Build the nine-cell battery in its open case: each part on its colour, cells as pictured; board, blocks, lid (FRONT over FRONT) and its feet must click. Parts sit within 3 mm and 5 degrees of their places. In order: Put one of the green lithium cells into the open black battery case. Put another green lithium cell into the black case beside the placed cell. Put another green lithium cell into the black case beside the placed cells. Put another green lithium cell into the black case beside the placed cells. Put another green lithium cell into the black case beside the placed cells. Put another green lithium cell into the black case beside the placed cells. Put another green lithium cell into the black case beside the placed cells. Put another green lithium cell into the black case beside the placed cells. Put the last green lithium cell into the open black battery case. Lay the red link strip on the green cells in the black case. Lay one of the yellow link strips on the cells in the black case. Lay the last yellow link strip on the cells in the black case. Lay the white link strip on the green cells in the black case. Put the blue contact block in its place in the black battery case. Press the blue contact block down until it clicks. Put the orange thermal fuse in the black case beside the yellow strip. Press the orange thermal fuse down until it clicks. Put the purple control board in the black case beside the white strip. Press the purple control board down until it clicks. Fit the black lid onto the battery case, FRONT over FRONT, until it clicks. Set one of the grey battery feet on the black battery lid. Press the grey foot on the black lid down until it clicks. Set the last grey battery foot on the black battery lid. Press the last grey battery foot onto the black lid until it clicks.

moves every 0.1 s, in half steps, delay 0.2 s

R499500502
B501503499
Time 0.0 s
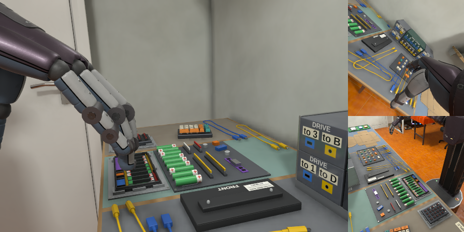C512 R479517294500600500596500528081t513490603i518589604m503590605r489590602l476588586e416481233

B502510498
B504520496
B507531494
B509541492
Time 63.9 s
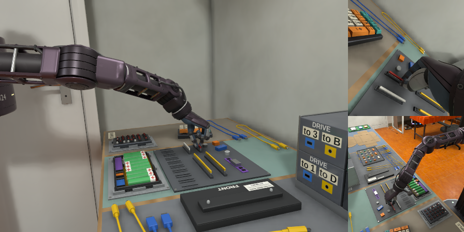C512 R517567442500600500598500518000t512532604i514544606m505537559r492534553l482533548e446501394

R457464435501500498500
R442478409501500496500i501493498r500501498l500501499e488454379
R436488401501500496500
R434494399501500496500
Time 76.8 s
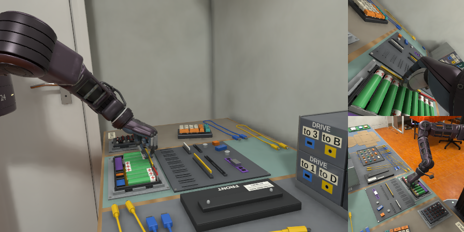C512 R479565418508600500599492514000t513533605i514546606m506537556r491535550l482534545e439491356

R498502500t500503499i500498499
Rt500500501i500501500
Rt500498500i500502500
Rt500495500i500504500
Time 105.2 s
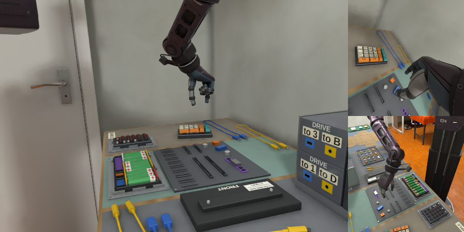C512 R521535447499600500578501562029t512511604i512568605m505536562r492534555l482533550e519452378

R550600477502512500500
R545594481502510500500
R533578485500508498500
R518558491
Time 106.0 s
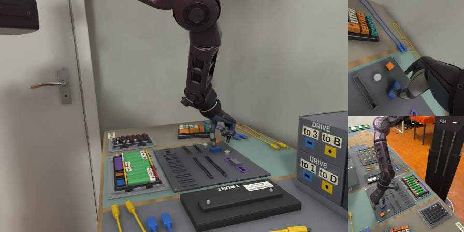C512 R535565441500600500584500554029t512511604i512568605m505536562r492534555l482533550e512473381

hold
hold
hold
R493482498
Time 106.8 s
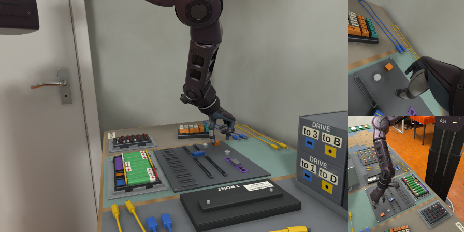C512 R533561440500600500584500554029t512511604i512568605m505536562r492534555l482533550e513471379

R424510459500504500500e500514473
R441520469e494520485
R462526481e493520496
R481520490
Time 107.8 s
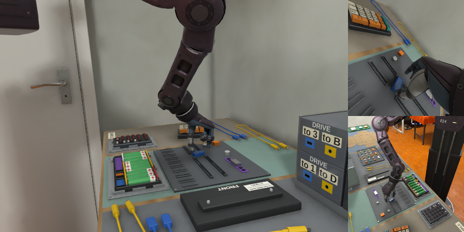C512 R517565431500600500586500552029t512511604i512568605m505536562r492534555l482533550e514473374

R494514501
R492526500
R492524500
R496510501
hold
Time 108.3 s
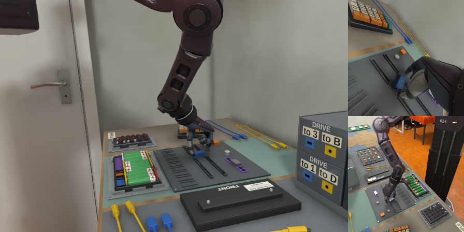C512 R517568431500600500586500552029t512511604i512568605m505536562r492534555l482533550e513475374

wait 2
Rt500506500i500495500
hold
Rt500506500i500495500
Rt500504500i500495500
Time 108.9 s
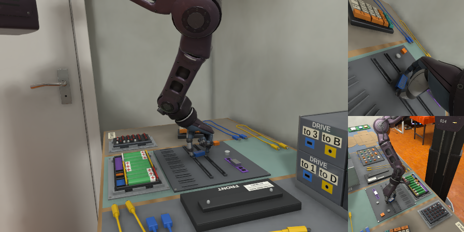C512 R517569431500600500586500552028t512512604i512567605m505536562r492534555l482533550e512476375

Rt500504500i500495500
Rt500502500i500497500
Rt501507499i501492499m500500498r500500499l501500499
Rt501512497i502487497m500500497r500500497l501500498
R496488499t501513497i502487497
R495466497t501515497i502485497m500500497l501500498
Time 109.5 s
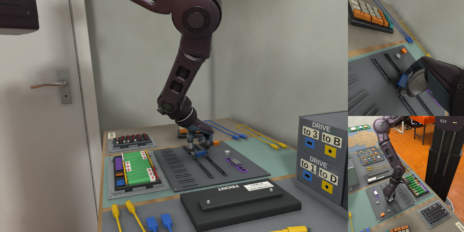C512 R517569431500600500586500552020t513517605i512562606m505536561r492534555l482533549e512476375

R480454484500488500500m500500497r499500498l500500498
R453456462500470500500r499500498e521466453
R429472439500452500500m500500497r500500498l500500498
R414484427500440500500e509490419
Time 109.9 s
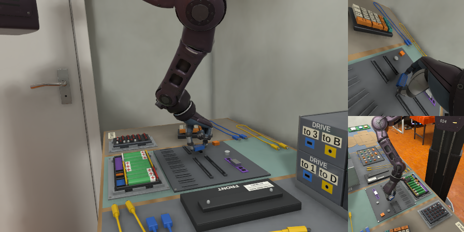C512 R515563430500600500583500555019t513517604i513561606m505536557r492534552l483533547e514473372

R410492421500434500500i501485496m500500497r500500498l500501498e501498413
R408496422500434502500e496502410
R408496422500434502500e494498417
R409498424500434502500m500501499r500501498l500501499e488500420
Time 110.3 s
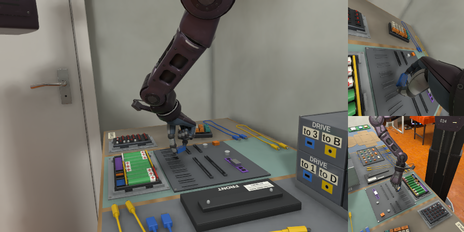C512 R499560416500600500557500582019t513517604i513561606m505536554r492534550l482533545e516471359

R409496424500432500500e486498429
R411498423500432500500e486496435
R413498425500434500500e486496444
R416498426500436500500e485496450
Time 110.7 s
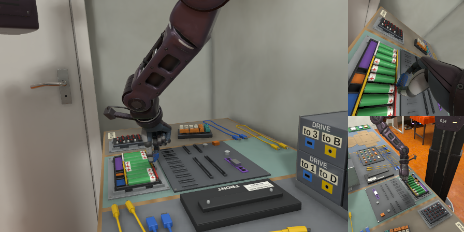C512 R482559402500600500517500599019t513517605i512560605m505537553r492535548l482535544e514471344

R425504438499448502500e487502464
R446514456499466502500e489510482
R467520475499484502500e493514496
R485514489500494500500
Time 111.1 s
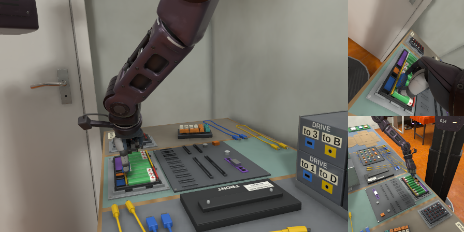C512 R468559389500600500479500598019t513517605i512560605m505537553r492535548l482535543e512470335

R496504499
hold
hold
hold
hold
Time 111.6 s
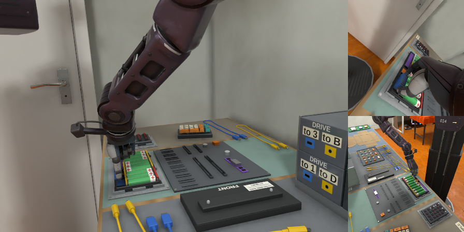C512 R465562386500600500474500597019t513517605i512560605m505537553r492535548l482535543e511472334

hold
R501502506
R504504507502498501500
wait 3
R499508502
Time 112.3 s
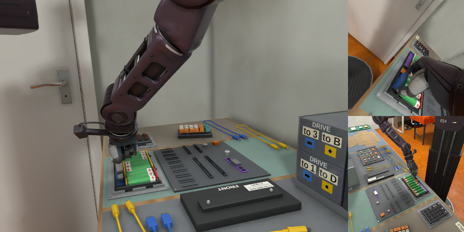C512 R466562387499600501473499596019t513517605i512560605m505537553r492535548l482535543e511472334

R499516502
R499520502
R500520502
R499514502
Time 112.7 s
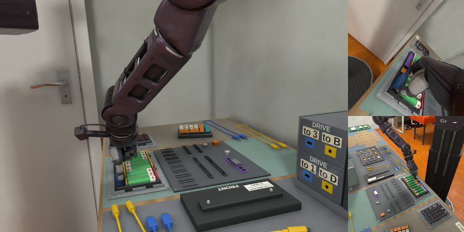C512 R466564387499600501473499596019t513517605i512560605m505537553r492535548l482535543e510474335

R498510500
hold
hold
hold
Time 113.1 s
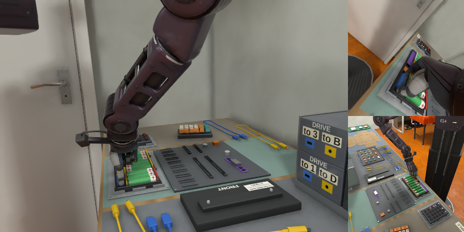C512 R466566387499600501473499596019t513517605i512560605m505537553r492535548l482535543e510475335

R499500502t500508499i501493499r500501500
R499498502t501500500i500499500r500500499
R498494500t500498500i500502500r500499500
R498488500t500496500i500504500r500499500
R497484505t500496500i500504500
R497482511
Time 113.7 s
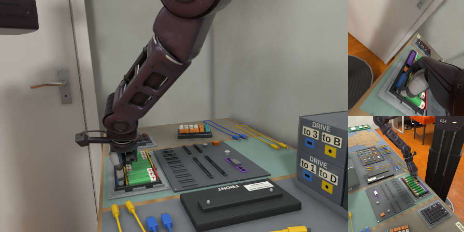C512 R466566387499600501473499596022t512515605i512562606m505537553r492534547l482535543e510475335

R495486522t500499500m500499504r500500502l500500501
R492490533m500500505r500500504l500498505
R491498537t500501500m500500505
R494502533m500500505l500499502
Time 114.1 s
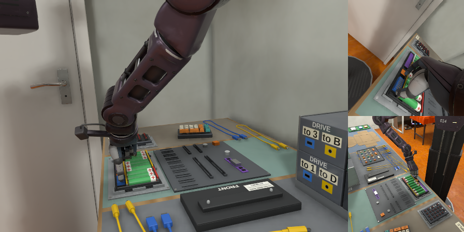C512 R465563390499600501473499596026t512512605i512566606m505537555r492534549l482535544e511474336

R495508520m500500504r500501503l501500501
R498512509i501500500m500500503l501500501
R499516502m500500502r500500503
R500520500l500500502
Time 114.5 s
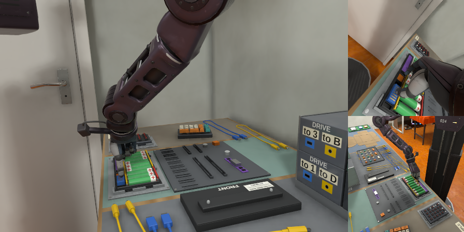C512 R464564395499600501473499596026t512513605i512566606m505537561r492534553l482533548e511476341

hold
Rt501501500
hold
Rt502501501
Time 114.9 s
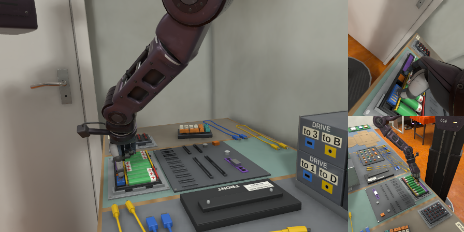C512 R464564395499600500473500596026t511512604i513566606m505537562r492534555l482533550e511477342

hold
R500504502t501504501i500495500r500500501
R503486503e505488495
R519472518504510501500t501504501
R543468541502526500500t500501500
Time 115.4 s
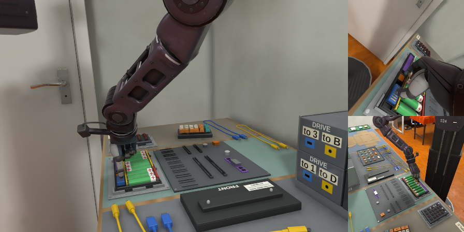C512 R464564395500600499473500596025t512513604i513565606m505537562r492534555l482533550e511476342

R567478562500540500500t500505499i500493499m500500499r500500499l500500499
R582490574500550500500t500502500i500499500m499500500r500499500l501500500
R587498577500554500500m500500501e506502532
R592502578500558498500m500500501l500500501e506506540
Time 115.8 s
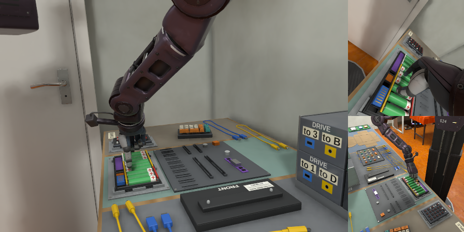C512 R471560401499600500487499599018t513517605i513560605m505537562r492534556l482533550e513473343

R590502579501558498500e503508547
R588504579500558498500e502510549
R588504579500556500500e500512556
R587504577500556500500e499512560
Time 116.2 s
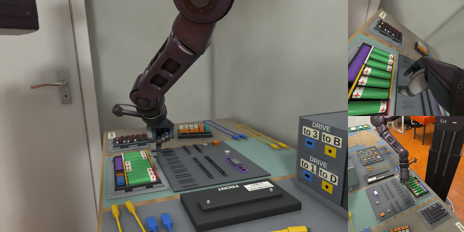C512 R488560415500600500523500597017t513518605i513560606m505537563r492533556l482533550e514474350

R589502577500556498500e497510563
R590502579500558498500e493512570
R587502577500556498500e488512575
R585502578500556498500
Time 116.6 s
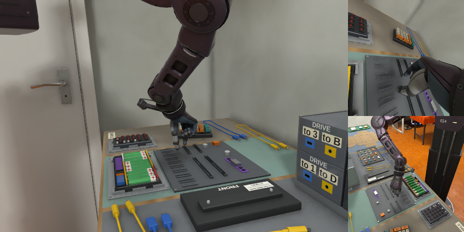C512 R505561430499600500556500583017t513518605i513560606m505537563r492533556l482533550e514476361

R585502576500556498500
R582502572500554500500
R568508559500542500500
R548518544500526498500
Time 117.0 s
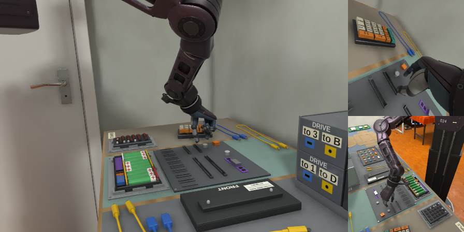C512 R522561444500600500582500557017t513518605i513560606m505537563r492533556l482533550e511478376

R527520524500512498500
R511512510
hold
hold
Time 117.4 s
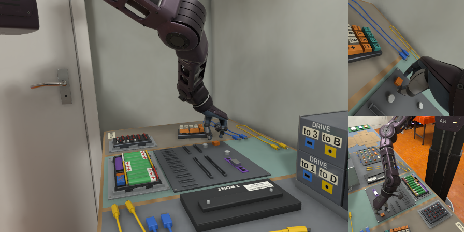C512 R532564453499600500592501538017t513518605i513560606m505537563r492533556l482533550e505482388

hold
hold
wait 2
R496514499500500498500
R494528500
